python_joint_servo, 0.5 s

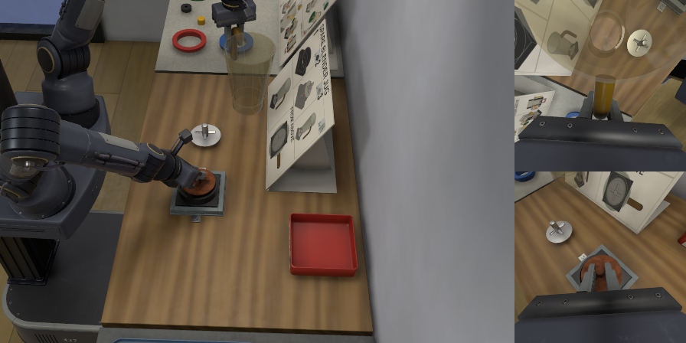R joints 16 27 23 126 43 4 83, 448 -79 96, 41 53 -74, 79 -62 0, 17. L joints -34 38 -61 75 14 78 92, 517 294 227, 0 -1 -100, -91 -40 0, 21. Torso joints 457. Base. Camera 613 -1016 1219, -1 65 -76, 100 4 3
right.servo_j([0.283, 0.474, 0.399, 2.201, 0.759, 0.070, 1.444])
right.gripper.move(0.017)
left.servo_j([-0.595, 0.656, -1.069, 1.312, 0.246, 1.354, 1.614])
left.gripper.move(0.021)
torso.move(0.457)
base.move(0.000, 0.000, 0.000)

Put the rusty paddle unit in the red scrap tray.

right.servo_j([-0.031, 0.479, 0.010, 1.963, 0.663, 0.152, 1.804])
right.gripper.move(0.000)
left.servo_j([-0.591, 0.649, -1.065, 1.312, 0.253, 1.355, 1.609])
left.gripper.move(0.000)
